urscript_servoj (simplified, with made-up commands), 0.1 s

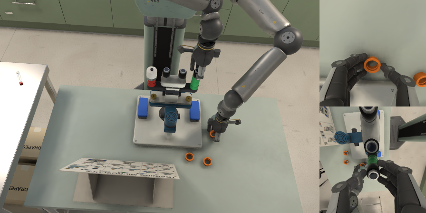R joints 123 -10 -104 95 -67 32 17, 397 136 360, -3 -1 -100, -100 1 3, 30, tips 0 -23 145, 23 18 146, 0 25 147, -23 18 146. L joints 83 40 -125 92 -51 -6 -39, 492 267 22, 0 -1 -100, 100 -1 0, 36, tips 0 26 145, 23 -21 146, 0 -27 147, -23 -21 146. Torso joints 789. Base. Camera 1100 -31 1182, -54 2 -84, -4 100 5
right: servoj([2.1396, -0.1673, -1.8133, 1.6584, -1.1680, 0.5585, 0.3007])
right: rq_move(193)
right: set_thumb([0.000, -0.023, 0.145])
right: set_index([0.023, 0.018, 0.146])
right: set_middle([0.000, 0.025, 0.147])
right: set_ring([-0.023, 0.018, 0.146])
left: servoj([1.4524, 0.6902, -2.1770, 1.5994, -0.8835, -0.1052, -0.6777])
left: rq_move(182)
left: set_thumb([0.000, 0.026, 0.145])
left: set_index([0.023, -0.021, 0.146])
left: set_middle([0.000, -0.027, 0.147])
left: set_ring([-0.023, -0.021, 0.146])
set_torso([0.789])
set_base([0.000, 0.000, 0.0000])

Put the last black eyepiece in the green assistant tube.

right: rq_move(184)
right: set_thumb([0.000, -0.027, 0.145])
right: set_index([0.023, 0.023, 0.146])
right: set_middle([0.000, 0.028, 0.147])
right: set_ring([-0.023, 0.022, 0.146])
left: rq_move(213)
left: set_thumb([0.000, 0.021, 0.143])
left: set_middle([0.000, -0.021, 0.146])
left: set_ring([-0.023, -0.022, 0.146])
set_base([0.000, 0.000, -0.0001])
